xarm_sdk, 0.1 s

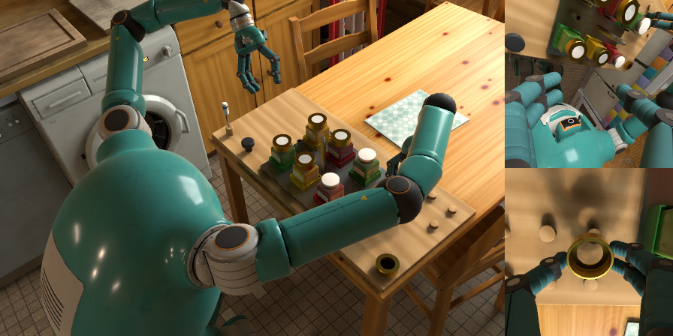R 623 -208 795, -25 4 -97, -11 99 7, 46, tips 0 -31 145, 12 31 147, -12 32 146. L 472 164 1006, -10 -60 -80, 39 -76 52, 64, tips 0 41 145, 12 -40 147, -12 -40 147. Base. Camera -91 -668 1747, 35 60 -73, 79 -60 -11
right.set_servo_cartesian([623.2, -208.3, 795.5, 175.9, -14.3, -172.5])
right.set_gripper_position(309)
right.move_thumb(0.0, -31.4, 145.3)
right.move_index(11.5, 31.4, 146.7)
right.move_middle(-11.5, 31.5, 146.4)
left.set_servo_cartesian([472.2, 164.0, 1005.7, 146.9, 18.0, 16.1])
left.set_gripper_position(433)
left.move_thumb(0.0, 41.3, 145.3)
left.move_index(11.5, -40.1, 146.7)
left.move_middle(-11.5, -40.1, 146.9)
base.move(0.0, 0.0, 0.0)

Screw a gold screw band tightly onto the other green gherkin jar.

right.set_servo_cartesian([621.5, -212.0, 823.2, 173.2, -12.9, -172.7])
right.set_gripper_position(209)
right.move_thumb(0.0, -11.9, 139.8)
right.move_index(11.5, 14.7, 142.8)
right.move_middle(-11.5, 14.8, 142.5)
left.set_servo_cartesian([492.6, 114.4, 1018.6, 137.1, 27.2, 17.3])
left.set_gripper_position(436)
left.move_thumb(0.0, 41.5, 145.3)
left.move_index(11.5, -40.4, 146.8)
left.move_middle(-11.5, -40.4, 146.9)
base.move(-0.2, 0.1, 0.0)
